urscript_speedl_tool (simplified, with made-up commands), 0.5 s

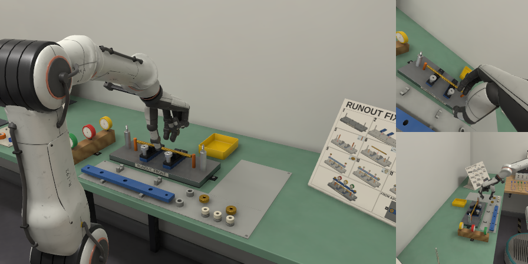R -106 519 1064, 2 100 3, 46 -4 89, 45, tips 21 33 177, 34 100 178, 9 99 178, -14 57 94, -30 55 84. Base. Camera 651, 0 42 91, 100 0 0

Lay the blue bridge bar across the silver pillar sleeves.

speedl(in_tool([0.147, -0.140, 0.080, 0.04, 0.00, 0.07]), a=5)
rq_move(171)
set_thumb([0.000, 0.000, 0.000])
set_index([0.000, 0.000, 0.000])
set_middle([0.000, 0.000, 0.000])
set_ring([0.000, 0.000, 0.000])
set_little([0.000, 0.000, 0.000])
set_base([0.000, 0.000, 0.000])
